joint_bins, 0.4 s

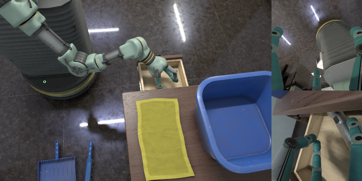R joints 31 22 0 89 148 80 1, 669 -478 60, 72 -48 -50, -49 17 -86, 48, tips 0 -10 146, 67 37 150, -8 5 147. L joints 126 23 -102 104 -90 103 -45, 417 65 300, 0 0 -100, 0 -100 0, 142, tips 0 82 147, 71 -41 147, -71 -41 147. Torso joints 135. Camera 397 -832 828, 11 39 -92, 99 -13 6

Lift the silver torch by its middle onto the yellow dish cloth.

133 124 126 121 125 126 130 86 128 128 128 128 128 128 128 128 128 128 128 128 128 128 128 128 255 128 128 128 128 128 128 128 128 128 128
